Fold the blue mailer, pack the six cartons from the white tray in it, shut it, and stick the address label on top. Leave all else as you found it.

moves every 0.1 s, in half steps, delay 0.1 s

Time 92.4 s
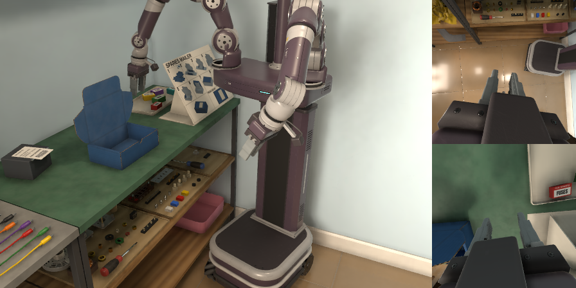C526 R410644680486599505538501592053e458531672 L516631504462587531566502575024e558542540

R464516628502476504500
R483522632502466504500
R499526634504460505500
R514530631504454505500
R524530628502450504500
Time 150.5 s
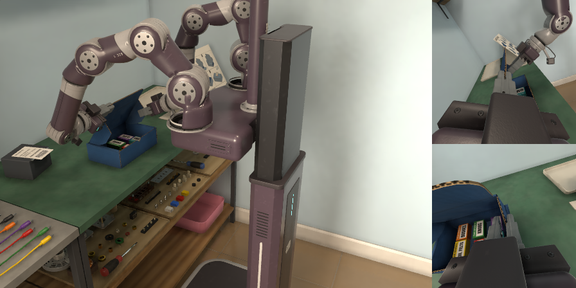C526 R424647627422544545552504586014e481554600 L407625584546500589572558462002e415566525

R558478497501472470500
R561500513506464471500
R552516524510458478500 L503502497501500504500
R534498521511456485500 L509510495512500524500
R519470510511456485500 L516518491522500544500
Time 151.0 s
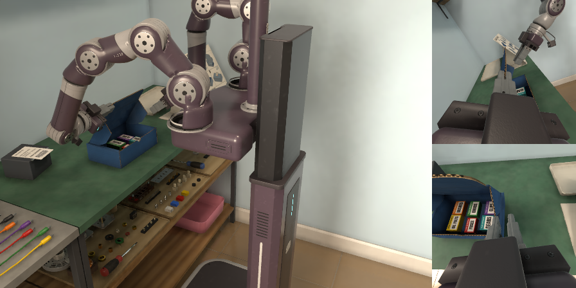C526 R436645629424559527528492596017e490543610 L408625584547500589572559462002e415566525

R508456503512456487500 L521524487527500553500
R503456497512456487500 L519526489527500556500
R498458491513456484500 L516528491528500557500
R494462487513456484500 L513528494528500557500
R490466482511456485500 L513530494527500556500
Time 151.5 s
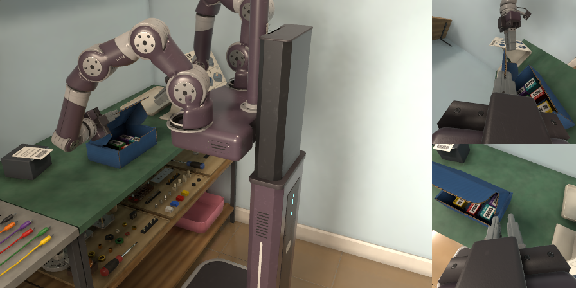C526 R438636629426567504487480597017e499532615 L412631581547500588538590480002e417571524

R486472478511456485500 L513530494527500556500
R481474472512456487500 L513530494527500556500
R477478464512456487513 L513530494527500556500
R474486454511456485500 L509530495528500557500
R469496445511456485532 L504528499528500557500
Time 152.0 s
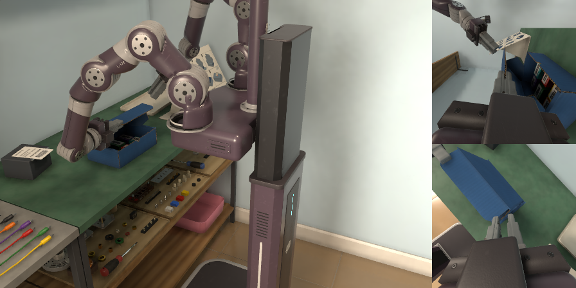C526 R434629623438577485448474581022e497523615 L415639580547500588490599506002e418578523

R461510433512458487500 L500530500528500557500
R456520424511460488523 L500530500527500556500
R454524418509462489500 L500528500527500556500
R459522425508466491500 L500526500523500551500
R478512453505480493500 L503516500515500532500
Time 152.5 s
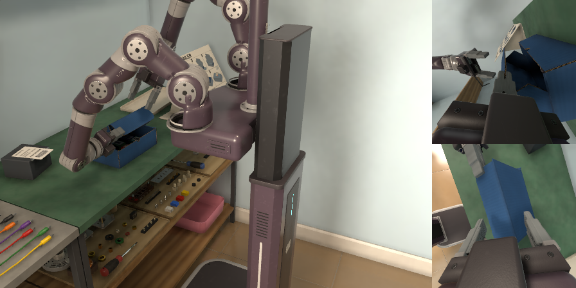C526 R423632606456586474419475553077e483523611 L415647580547499588445578530002e419586523

R494502484
R502498499498498501500
L503498500
R503498500
hold
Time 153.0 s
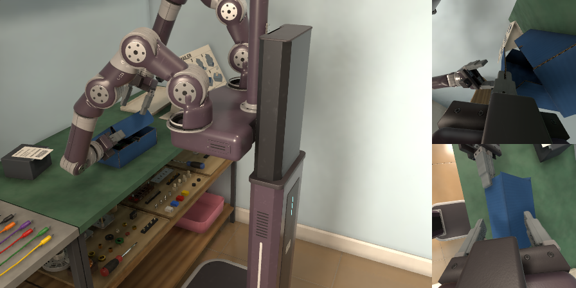C526 R420634600462588472414476545077e478524609 L415649579546499589435567535002e419588523

hold
R504498499 L501498502
hold
hold
hold
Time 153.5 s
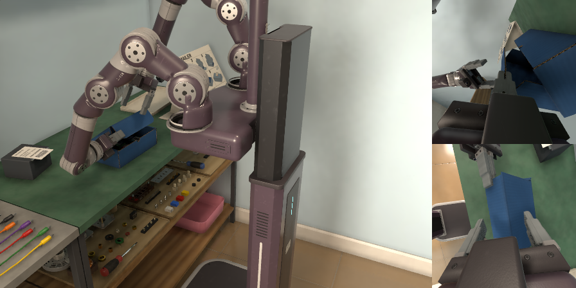C526 R420634600461588472414476545077e478524609 L415649580547499589435568535002e419588523

R498520501500502500496
R493540501500502500492
R491550502500502500500 L503500500500500503500
R490546503501502502500
R495530504
